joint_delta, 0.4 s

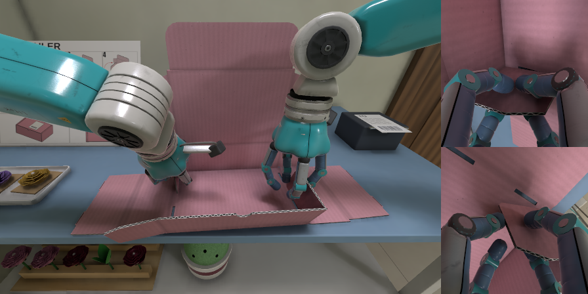R joints 79 39 -90 100 86 -71 -98, 410 -122 57, -7 1 -100, -99 11 7, 26, tips 0 -20 124, 21 0 123, 0 20 123, -20 0 123. L joints 69 33 -89 107 -147 79 -34, 470 95 41, 56 2 -83, -57 -72 -40, 6, tips 0 11 118, 10 0 117, 0 -8 115, -6 0 115. Torso joints 453. Base. Head 0 32. Camera 165 0 288, 85 0 -53, 0 -100 0

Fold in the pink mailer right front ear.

R489563508597411502999500t500500500i498500499m500501500r500500499 L491496493484503485493495t500490493i482500488m500516491r515500490 B500500500
